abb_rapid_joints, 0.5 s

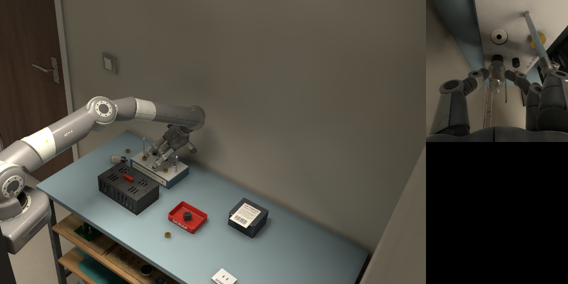R joints 9 80 -50 45 45 106 112, 765 -197 104, 13 49 -86, -97 25 0, 32, tips 0 -29 175, 30 95 177, 0 26 177, -30 94 176. Torso joints 874. Base. Camera -629 -861 1272, 77 25 -58, 37 -93 9
MoveAbsJ [9.5,79.7,-49.8,44.7,45.1,106.4,111.9], vmax, fine, tool0;
g_MoveTo 31.9;
Set_thumb [0.0,-29.2,174.8];
Set_index [30.3,95.2,176.6];
Set_middle [0.0,26.1,176.7];
Set_ring [-30.3,94.1,176.1];
Set_torso [873.8];
Set_base [0.0,0.0,0.0];

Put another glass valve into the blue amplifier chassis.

MoveAbsJ [9.1,78.9,-49.8,45.5,44.3,106.6,111.7], vmax, fine, tool0;
g_MoveTo 17.0;
Set_thumb [0.0,-5.5,166.0];
Set_index [30.3,94.5,176.7];
Set_middle [0.0,-10.1,161.0];
Set_ring [-30.3,94.2,176.0];
